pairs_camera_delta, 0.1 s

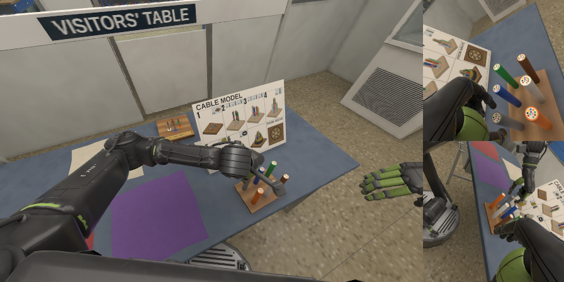R 471 150 399, 0 64 77, -98 -14 11, 96, tips 15 -12 123, 21 106 124, 4 106 125, -13 107 122, -28 104 102. L 130 117 530, 0 65 76, -65 58 -50, 21, tips 15 -22 124, 16 -73 125, 6 -44 74, -10 -40 66, -21 -39 60. Base. Head 5 50. Camera 1404, 0 -64 -77

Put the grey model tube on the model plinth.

R: position x=+0 y=+0 z=+0 rotation rx=+0.0 ry=+0.1 rz=-0.1 | L: position x=+0 y=+5 z=+5 rotation rx=+0.0 ry=+0.0 rz=-0.1 grip=-1 thumb thumb_x=+0 thumb_y=+0 thumb_z=+0 index index_x=-1 index_y=+1 index_z=+0 middle middle_x=+0 middle_y=+0 middle_z=+0 ring ring_x=+0 ring_y=+0 ring_z=+0 little little_x=+1 little_y=+0 little_z=-1 | base forward=+0 left=+0 turn_left=+0.0 | head pan=-0.1 tilt=+0.0
